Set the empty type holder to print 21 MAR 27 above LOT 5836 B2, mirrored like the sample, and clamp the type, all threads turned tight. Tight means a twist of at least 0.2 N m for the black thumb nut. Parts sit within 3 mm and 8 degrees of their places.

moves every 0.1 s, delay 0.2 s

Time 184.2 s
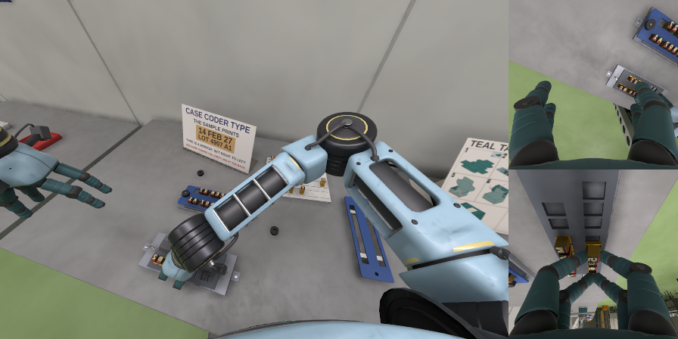C548 R453619279456589506476495403010t519488630i519514630m481506630r481495630e542550311 L403575299500600500599500516112t519566631i519434631m481434631r481566631e373542232

R501506499
hold
hold
hold
Rt500510496i500483493m500485492r500515492
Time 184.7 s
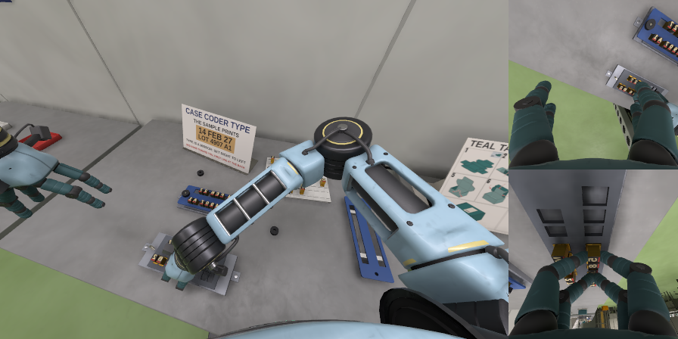C548 R453622279455589506476495403010t519488630i519514630m481506630r481495630e542552311 L403575299500600500599500516112t519566631i519434631m481434631r481566631e373542232

Rt500503499i500494498m500495498r500505498
Rt500499500i500501500m500501500r500499500
Rt500497500i500503500m500503500r500497500
Rt500495500i500505500m500504500r500494500
Rt500492501i500507500m500510500r500484501
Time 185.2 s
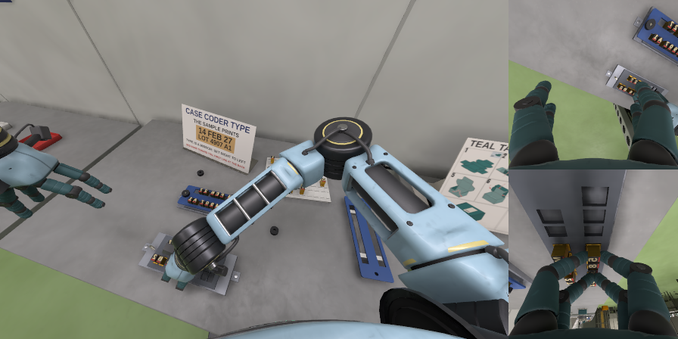C548 R453622279455589506476495403013t519486630i519516631m481508631r481495630e542552311 L403575299500600500599500516112t519566631i519434631m481434631r481566631e373542232

Ri500505500m500510500r500481501
Rt500498501i500501500r500480501
Rr500484501
R501499500r500498500
R501498500t500499500r500504500
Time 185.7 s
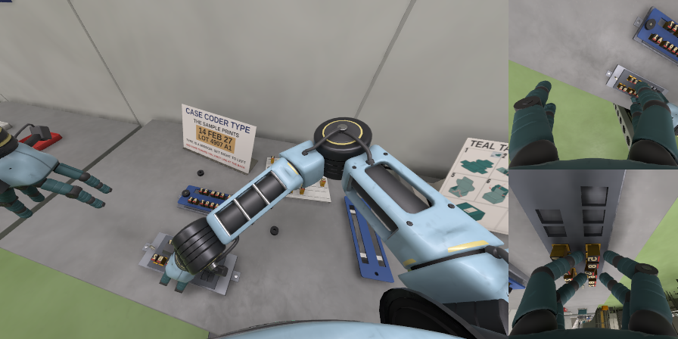C548 R453622279456589506476495403024t519481631i519521631m481518631r481477631e542552311 L403575299500600500599500516112t519566631i519434631m481434631r481566631e373542233

R501496500r500506500
R501494500t500498500
R501490499
R502486500t500500501e501489500
R507483505t500501500e510487502
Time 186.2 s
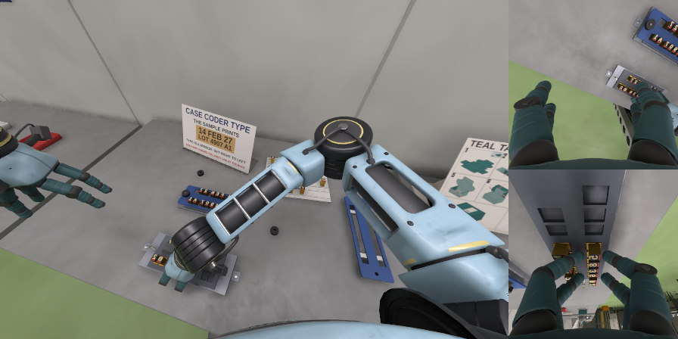C548 R453621279456589506475495403024t519480631i519520631m481519631r481479631e542551311 L403575299500600500599500516112t519566631i519434631m481434631r481566631e373542232

R514483513
R525487526
R535491539
R542495547501499501500e559493503
R546498551e559494498
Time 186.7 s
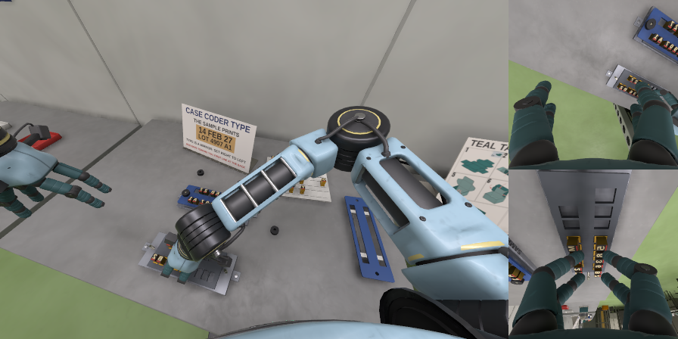C548 R458614285455589506476495403024t519480631i519520631m481520631r481479631e553546312 L403574299500600500599500516112t519566631i519434631m481434631r481566631e374542233

R545499552
R544500553501500500500
R543499554502500500500
R542500556
R541500556502499500500
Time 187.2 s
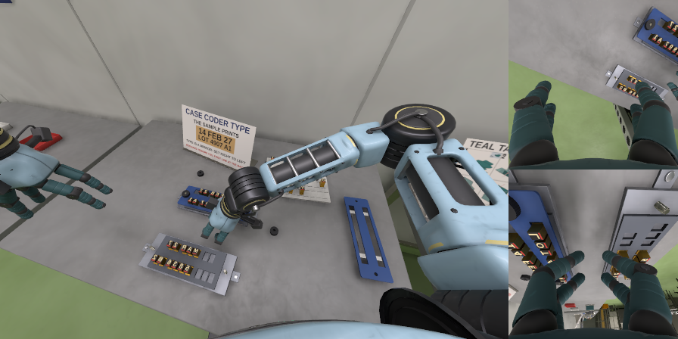C548 R476614307454589507477495403024t519480631i519520631m481520631r481479631e577546310 L403575299500600500599500516112t519566631i519434631m481434631r481566631e373543232

R539500557
R538499558
R537499559502500500500e516503492
R535499560
R534500560502499501500
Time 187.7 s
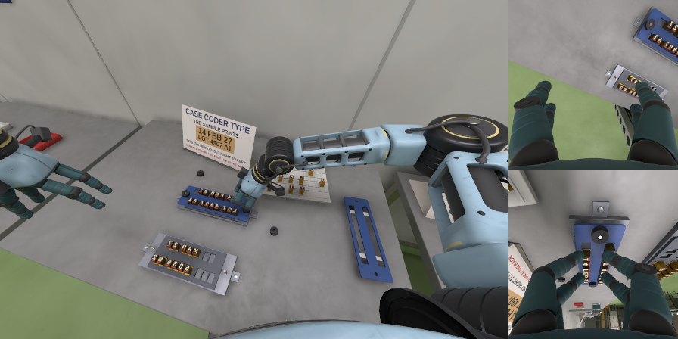C548 R493614331454588508478497403024t519480631i519520631m481520631r481479631e590548304 L403575299500600500599500516112t519566631i519434631m481434631r481566631e373543232

R533499561
R532499562
R530499562502500500500
R528500562
R525501558502500500500
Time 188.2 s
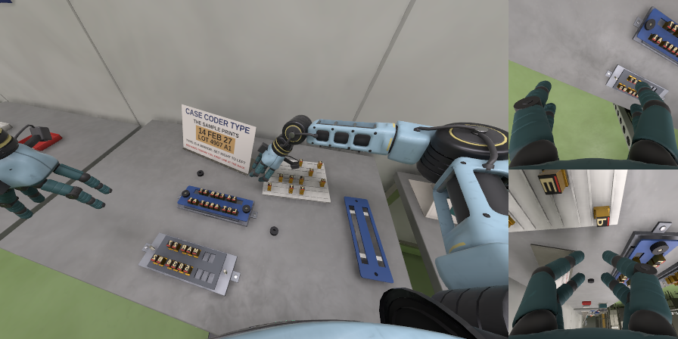C548 R507614357453588508479497402024t519480631i519520631m481520631r481479631e590551304 L403575299500600500599500516112t519566631i519434631m481434631r481566631e373542232

R522503552502500500500
R517506540
R512509527502500500500
R506510515
R502510506
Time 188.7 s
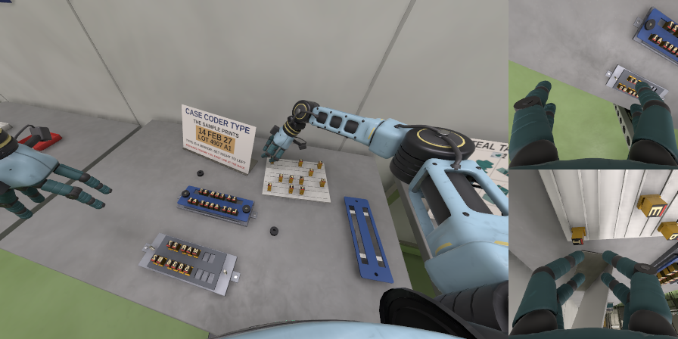C548 R517616379452587509479499402024t519480631i519520631m481520631r481479631e580556308 L403575299500600500599500516112t519566631i519434631m481434631r481566631e373542232

R500511501
R500512499
R500511499
R501509499
R501505499
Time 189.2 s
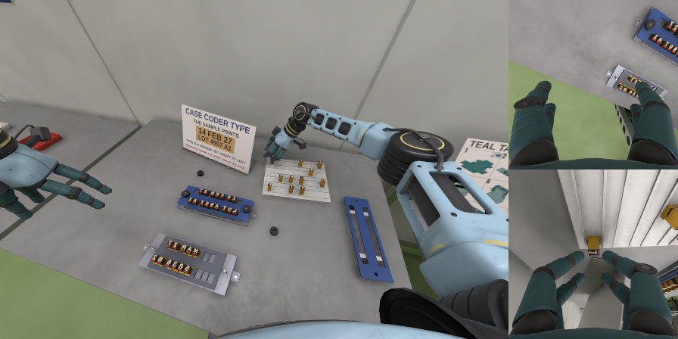C548 R518620382452587510479500402024t519480631i519520631m481520631r481479631e578558309 L403575299500600500599500516112t519566631i519434631m481434631r481566631e373542232

hold
hold
hold
Rt500505500i500496500m500496500r500504500
hold
Ri500496500m500496500
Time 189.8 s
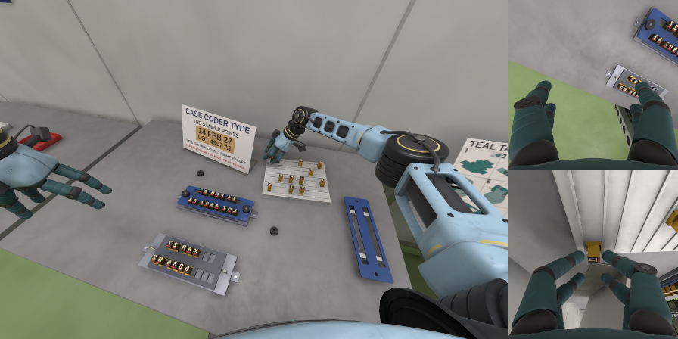C548 R518622382453587510479500402023t519480631i519520631m481519631r481480631e578559309 L403575299500600500599500516112t519566631i519434631m481434631r481566631e373542232

Rt500505500i500496500m500496500r500504500
Rt500505500i500496500m500496500r500504500
Rt499500500i500498500m500496500
Rt500499500i500501500m500496501r500504501
Rm500496501r500504501
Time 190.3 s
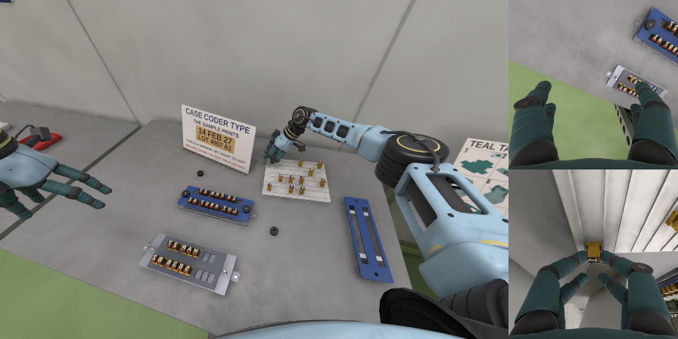C548 R518622382453587510479500402013t519487631i519516631m481514631r481485631e578559309 L403575299500600500599500516112t519566631i519434631m481434631r481566631e373542232

Rm500495500r500504500
Rm500494500r500505500
Rm500494500r500506500
Rm500496500
Rt500504499i500495499m500496498r500504498
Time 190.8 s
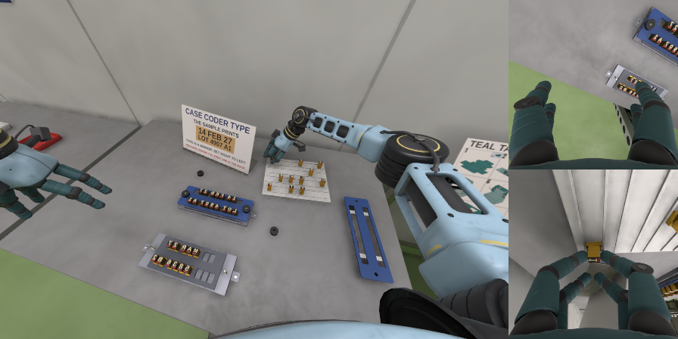C548 R518622382453587510479500402015t519486631i519517631m481508631r481490631e578559309 L403575299500600500599500516112t519566631i519434631m481434631r481566631e373542232

Rt500510496i500486495m500487493r500512493
Rt500503500i500498500m500498499r500503499
Rt500505498i500492497m500490496r500510496
Rt500510496i500484493m500483491r500517492
Rt500514493i500477489m500476486r500524487
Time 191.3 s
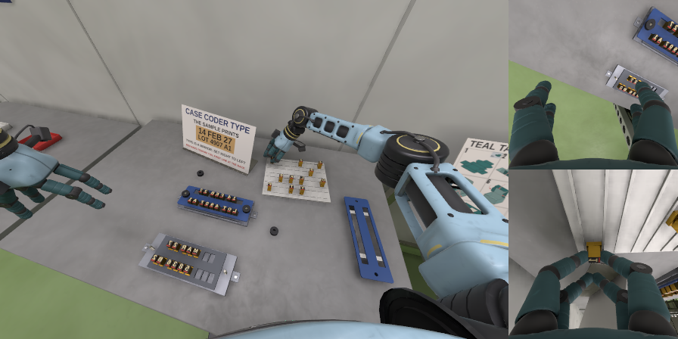C548 R518622382453587510479500402012t519487631i519516631m481505631r481493631e578559309 L403575299500600500599500516112t519566631i519434631m481434631r481566631e373542232

R500498499r500523487
R500489499
R500480497
R498474490
R494474479
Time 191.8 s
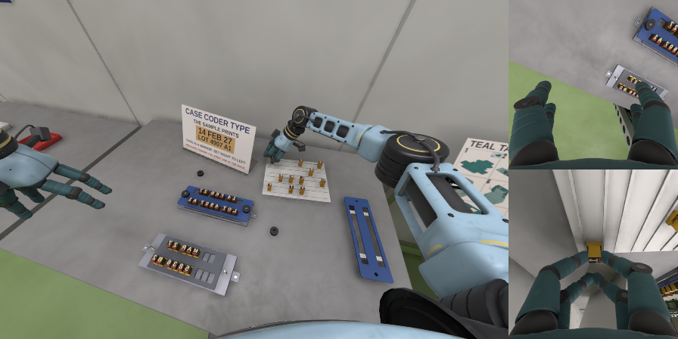C548 R518622382453587510479500402010t519489630i519515631m481504631r481494631e578559309 L403575299500600500599500516112t519566631i519434631m481434631r481566631e373542232

R489480463500501500500
R484488448e531484488
R480494439500501500500
R477497435499501501500
R475499434499502501500
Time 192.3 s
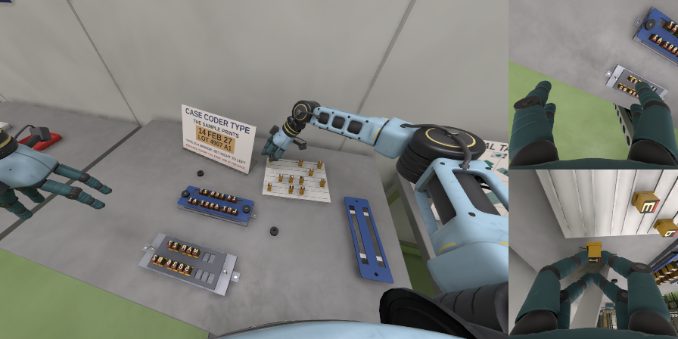C548 R513613370453588511478501402010t519489630i519515631m481504631r481494631e589551304 L403575299500600500599500516112t519566631i519434631m481434631r481566631e373542232

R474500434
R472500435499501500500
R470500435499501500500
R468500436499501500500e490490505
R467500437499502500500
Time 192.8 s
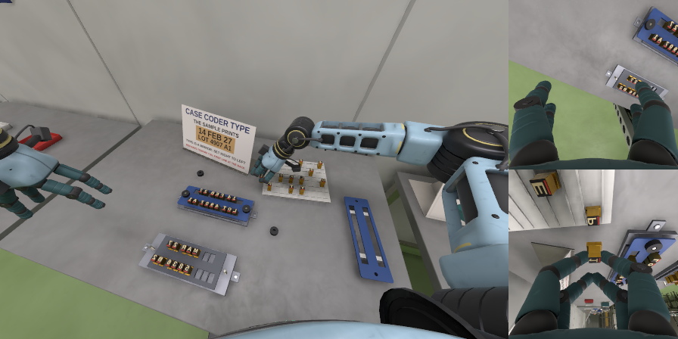C548 R503612346453587513475501403010t519489630i519515631m481504631r481494631e594548302 L403575299500600500599500516112t519566631i519434631m481434631r481566631e373542232

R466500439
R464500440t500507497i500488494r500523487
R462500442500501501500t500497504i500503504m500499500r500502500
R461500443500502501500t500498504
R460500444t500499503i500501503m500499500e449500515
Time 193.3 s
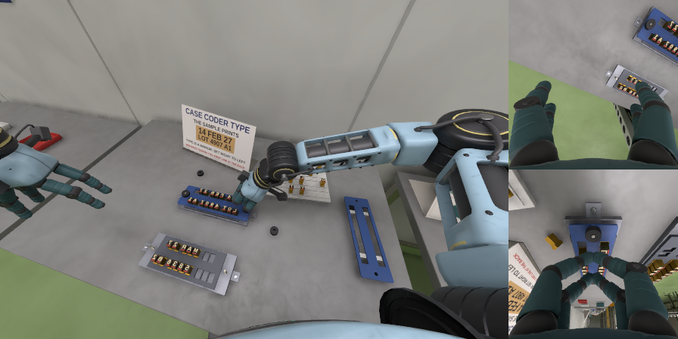C548 R487612318454588514473501404000t519495628i519506627m481505631r481494631e585544307 L403575299500600500599500516112t519566631i519434631m481434631r481566631e373542232

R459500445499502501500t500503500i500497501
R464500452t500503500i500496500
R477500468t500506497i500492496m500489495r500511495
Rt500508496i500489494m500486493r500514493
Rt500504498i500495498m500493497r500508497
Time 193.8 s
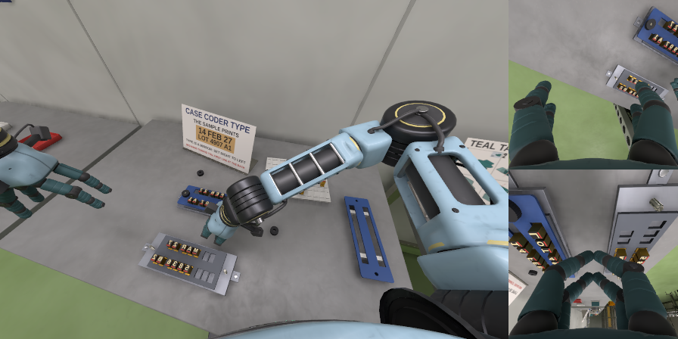C548 R470612296454588515470500405000t519494631i519507632m481506632r481493632e565545312 L403575299500600500599500516112t519566631i519434631m481434631r481566631e373542232

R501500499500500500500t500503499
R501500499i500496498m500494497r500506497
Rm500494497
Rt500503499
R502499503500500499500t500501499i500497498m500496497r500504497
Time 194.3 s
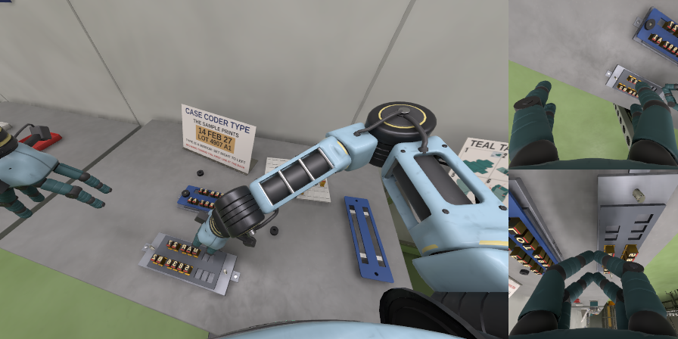C548 R468612294454588515470500405000t519495631i519507631m481506632r481494632e563545312 L403575299500600500599500516112t519566631i519434631m481434631r481566631e373542232

R505498512499500497500t500493500i500505500m500505499r500495499
R508497525498500494500t500483501i500515501m500516500r500484500
R512496540497500490500t500481500i500518500m500520500r500481500
R514496550496500488500t500486500i500514500m500516500
R516495557496500486500
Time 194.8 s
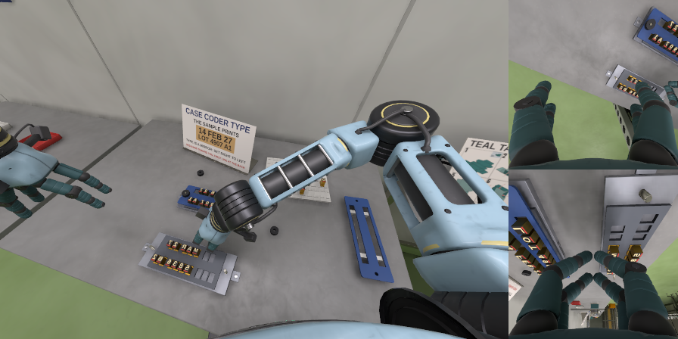C548 R470612299458590513470500405014t519484631i519515631m481514631r481486631e565544312 L403575299500600500599500516112t519566631i519434631m481434631r481566631e373542232

R516495559496500486500
R517494559496500485500m500501500r500499500
R517495559496500485500
R517495559496500485500t500501500m500499500r500501500
R517495556497500485500
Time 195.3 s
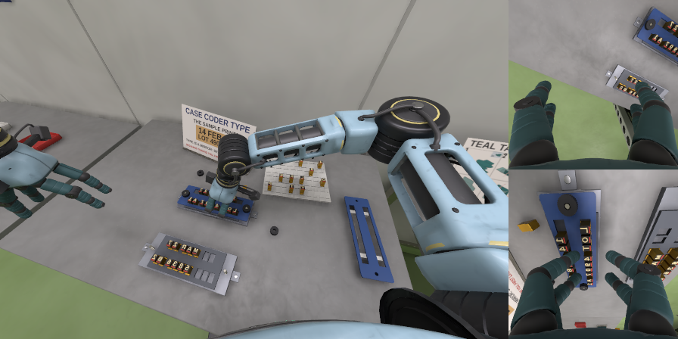C548 R477610323477597507470500404034t519474631i519525631m481526631r481474631e564543312 L403575299500600500599500516112t519566631i519434631m481434631r481566631e373542232

R516496551497500487500
R513496543498501489500
R511497532499501491500
R508498521500500494500
R505499511
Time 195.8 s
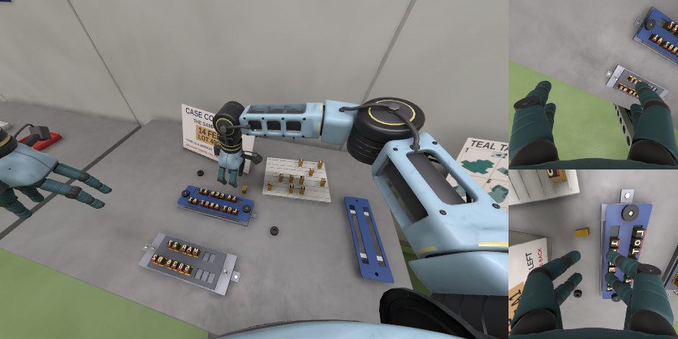C548 R484609345496600500470499405034t519475631i519525631m481525631r481475631e554544312 L403575299500600500599500516112t519566631i519434631m481434631r481566631e373542232

hold
hold
hold
hold
R501500499500493499500t500505500i500495500m500495500r500505500
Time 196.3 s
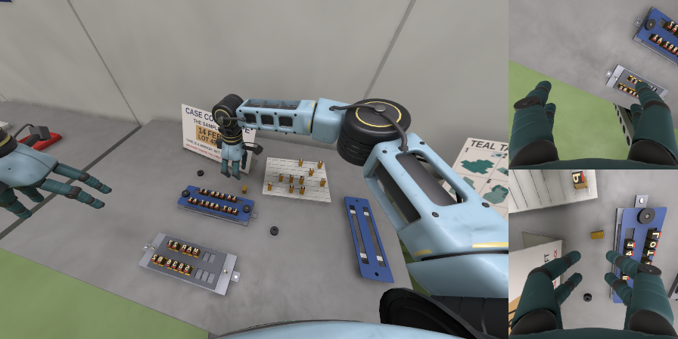C548 R485609349500600500471500404034t519475631i519525631m481525631r481475631e552544312 L403575299500600500599500516112t519566631i519434631m481434631r481566631e373542232

R501501498500484498500
R502503498500473496500m500495500
R503503497500464495500t500503499i500496499m500496499r500504499
R504504497500458495500t500507498i500490497m500489497r500510497
R505504497501455495500t500501500i500499500m500499500r500501500
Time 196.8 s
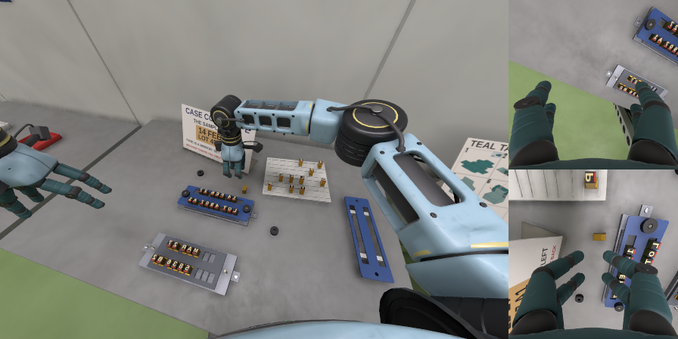C548 R486609349503600500497500400024t519480631i519520631m481520631r481480631e551544312 L403575299500600500599500516112t519566631i519434631m481434631r481566631e373542232

R506504496501455495500t500498501i500501501m500502501
R507503497502455495500
R508503497503455495500
R509504498504455496500e508495501
R510506498504454496500
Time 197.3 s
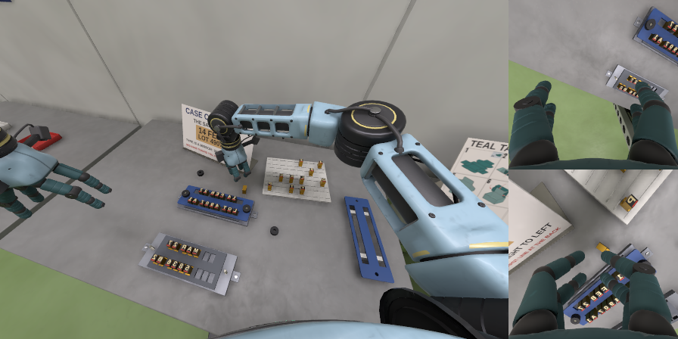C548 R488611348509599507559500419022t519480631i519519631m481519631r481481631e552545312 L403575299500600500599500516112t519566631i519434631m481434631r481566631e373542232

R511507499504455497500
R510510500504458498500
R510512501504462498500
R508516500504471499500
R506516500503479499500
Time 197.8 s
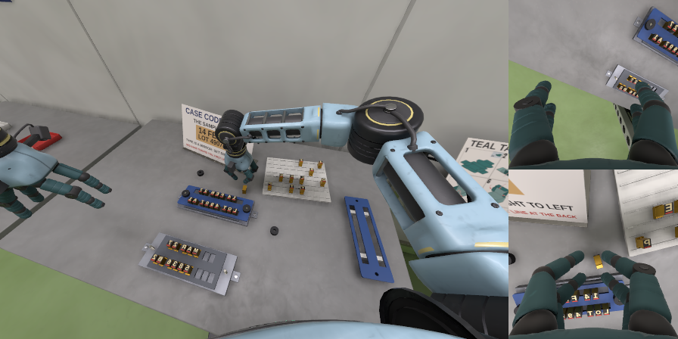C548 R491614348506598517594500465023t519480631i519519631m481519631r481481631e557543312 L403575299500600500599500516112t519566631i519434631m481434631r481566631e373542232

R504512499
hold
R502502499
hold
hold
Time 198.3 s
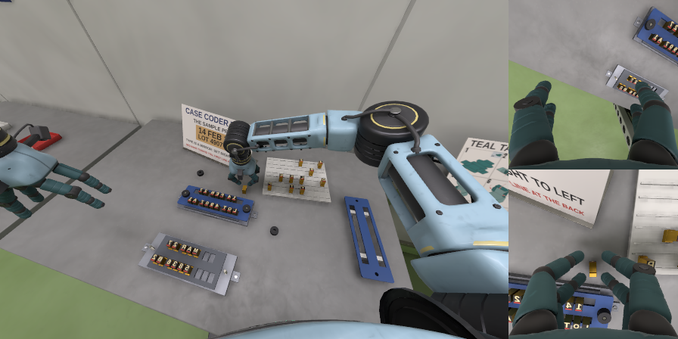C548 R493619349503598521599499488023t519480631i519519631m481519631r481481631e561545312 L403575299500600500599500516112t519566631i519434631m481434631r481566631e373542232

R501508501500498501500
R500517502500497501500
R500522501500497501500
R500521500
R501516499
R501510499
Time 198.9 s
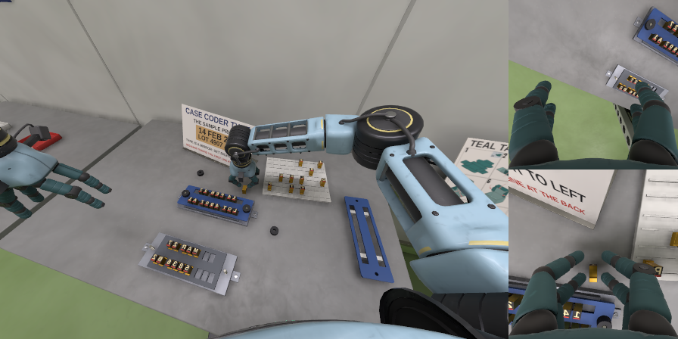C548 R492625349502598521600500490023t519480631i519519631m481519631r481481631e560549312 L403575299500600500599500516112t519566631i519434631m481434631r481566631e373542232

R501505499
hold
hold
hold
Rt500505500i500495500m500495500r500504500
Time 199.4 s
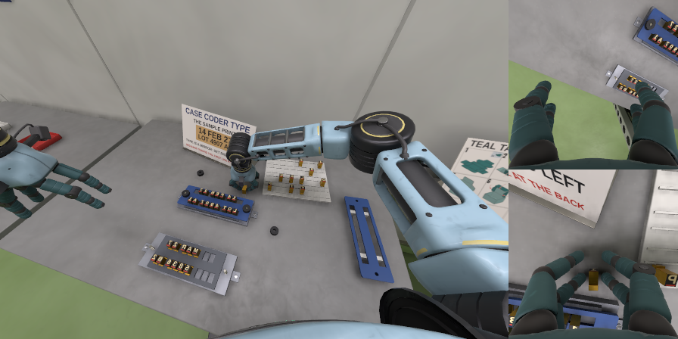C548 R492629349502598521600500491023t519480631i519519631m481519631r481481631e560550312 L403575299500600500599500516112t519566631i519434631m481434631r481566631e373542232

hold
Rt500505500i500495500m500494500
Rt500506500i500495500m500494500r500504500
Rt500505500i500495500m500495500r500504500
Rr500504500
Rt500502499i500497499m500495498r500503499
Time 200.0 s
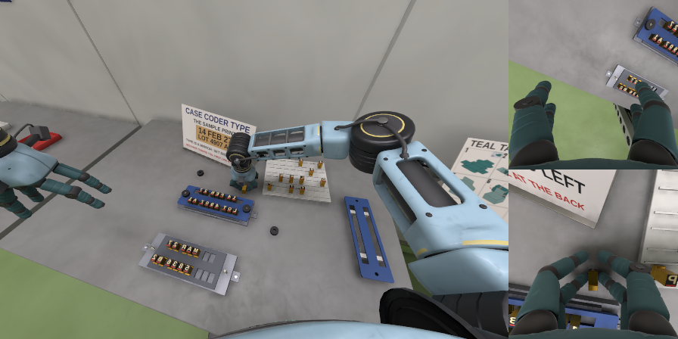C548 R492628350502598521600500491008t519488631i519512631m481513632r481485631e560550312 L403575299500600500599500516112t519566631i519434631m481434631r481566631e373542232

Rt500505497i500492496m500489495r500509496
Rt500501500i500499500m500497499r500504500
Rt500499501i500501501m500497500r500505500
R501498499m500497500r500506500
R502489499m500495499r500507499
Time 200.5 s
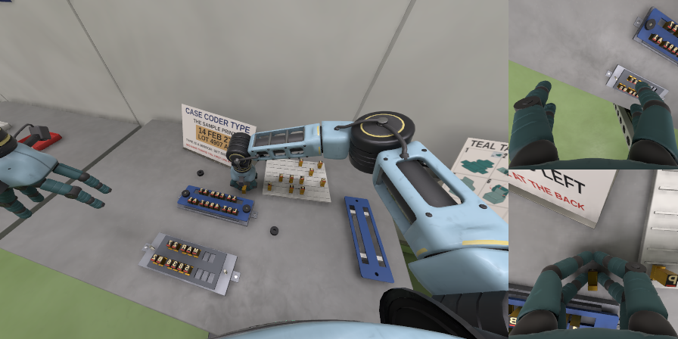C548 R492628349501598521600500491001t519491631i519508630m481513632r481486632e560550312 L403575299500600500599500516112t519566631i519434631m481434631r481566631e373542232

R502477499
R505468496500504500500m500493498r500507498
R508466492500508500500r500508497
R514472486500514500500m500492497
R518480482499519500500m500491497r500509497
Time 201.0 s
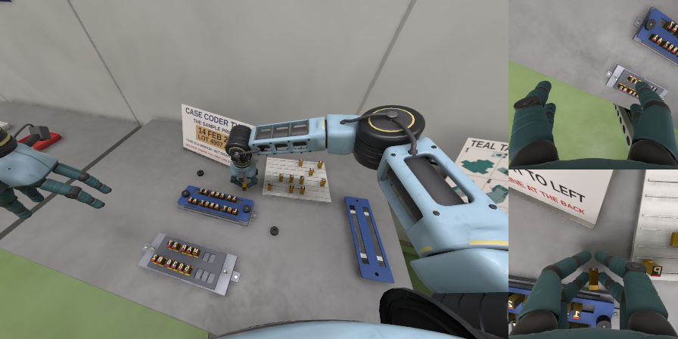C548 R493621349502598521599501489003t519490631i519510631m481514632r481487633e561547312 L403575299500600500599500516112t519566631i519434631m481434631r481566631e373542232

R522489479499523500500m500491496
R523495479500524500500m500490496r500509496
R523498478500524500500r500510496e514493497
R523499479500525499500m500489496e513493497
R523500479499525499500m500489495r500511495e513495497
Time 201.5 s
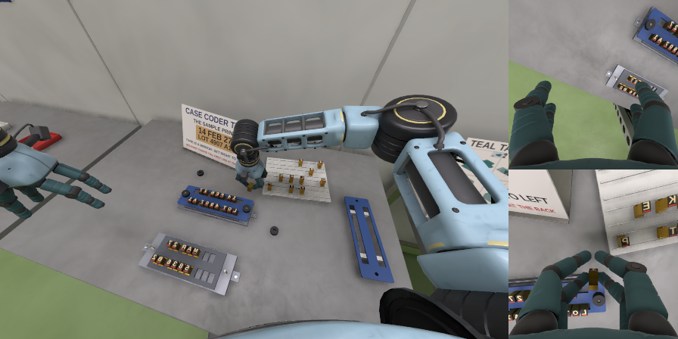C548 R501615340508598519591501458003t519490631i519510631m481513632r481487632e569542311 L403575299500600500599500516112t519566631i519434631m481434631r481566631e373542232

R523500479499525500500m500488495e513498497
R524500479499524500500e515498496
R524500479500524500500m500487495r500512495
R525500480500524499500
R525499480499525499500m500486494r500513494
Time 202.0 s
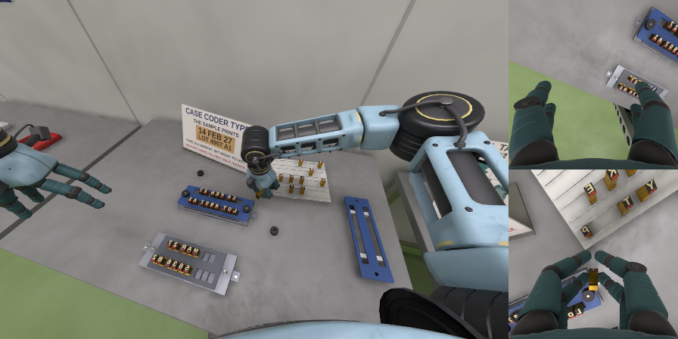C548 R511615332514598515570501428003t519490631i519510631m481513632r481488632e576540309 L403575299500600500599500516112t519566631i519434631m481434631r481566631e373542232

R525499480499525500500
R525499480499524500500m500485494r500514494
R525500481500524500500m500485493
R525500481500524500500m500484493
R525501481500524500500r500515494
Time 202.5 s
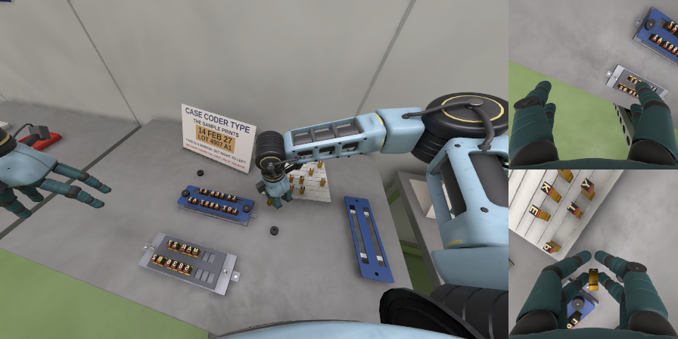C548 R521614323518598509540501408003t519490631i519510631m481513632r481488632e584539306 L403574299500600500599500516112t519566631i519434631m481434631r481566631e373542232

R526502481499524499500m500484493
R526506481499524499500m500483493r500516493
R525511482499523500500m500483492
R522521484500520500500m500482492r500517493e516508492
R517528488500516500500e509510496
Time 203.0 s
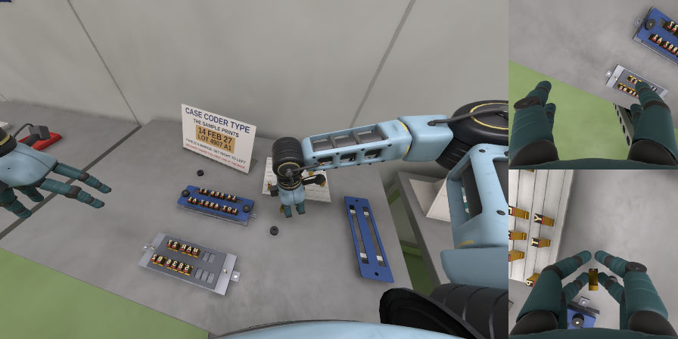C548 R532616315521598501506500400003t519490631i519510631m481512632r481488632e593541302 L403574299500600500599500516112t519566631i519434631m481434631r481566631e373542232

R511530492r500517492
R506526496500505500500m500481491r500518492
R503517498
R501508499m500480491r500519492
R500502499500500500500r500519491
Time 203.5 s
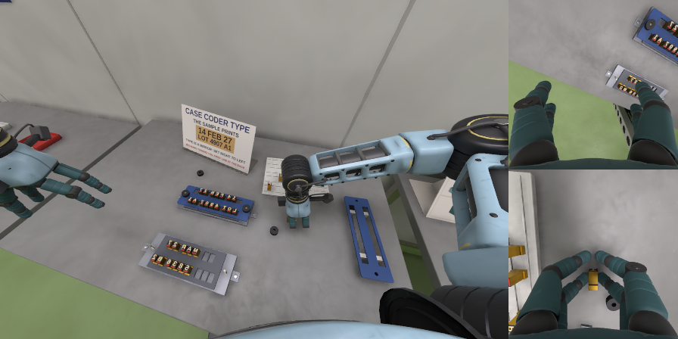C548 R536628312521598498491500400003t519490631i519510631m481512632r481488632e595545301 L403575299500600500599500516112t519566631i519434631m481434631r481566631e373542232

hold
Rm500479490r500520491
hold
R501500499t500490500i500510500m500489492r500511492
Rm500490492r500509492
Rt500492500m500492493r500508493
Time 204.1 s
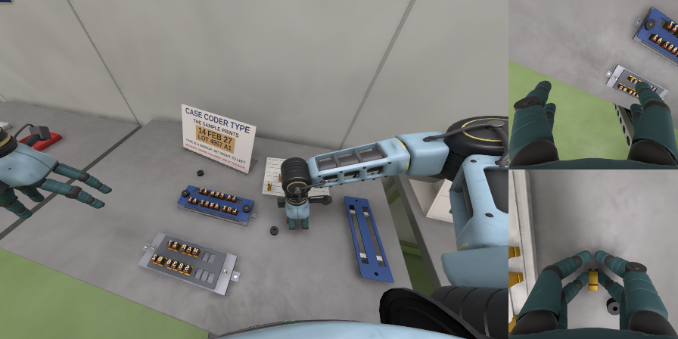C548 R536628312521598498491500400007t519488631i519511631m481512631r481487632e595546301 L403575299500600500599500516112t519566631i519434631m481434631r481566631e373542232

Rm500493494r500507494
Rm500494496r500506496
Rm500495497r500505497
Rm500496499r500504499
Rm500497499r500503499
R501497499m500499500r500502500
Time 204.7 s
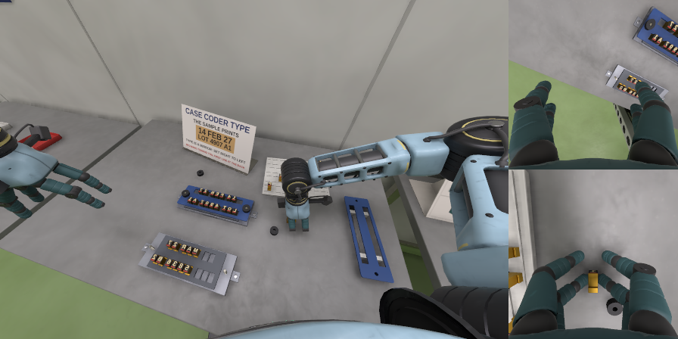C548 R536628312521598498491500400023t519480631i519520631m481513628r481487628e595546301 L403575299500600500599500516112t519566631i519434631m481434631r481566631e373542232

R501493499m500500501r500501501
R500489499m500501501r500500501
R500484500m500501501r500499501
R500482499m500502501r500498501
R501483499m500504502r500496502
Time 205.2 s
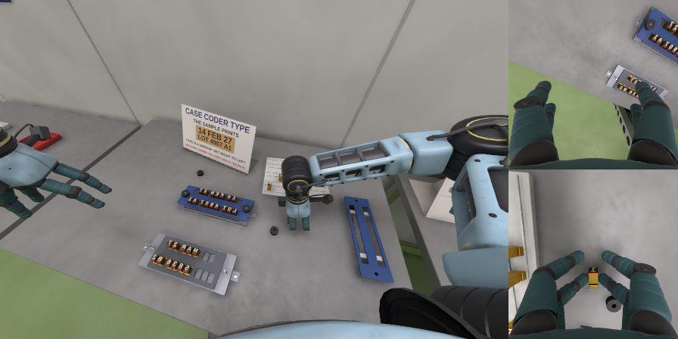C548 R536626312521598498491500400023t519480631i519520631m481515629r481486629e595545301 L403575299500600500599500516112t519566631i519434631m481434631r481566631e373542232

R501487499r500496502
R501492499m500504501r500496501
hold
hold
hold
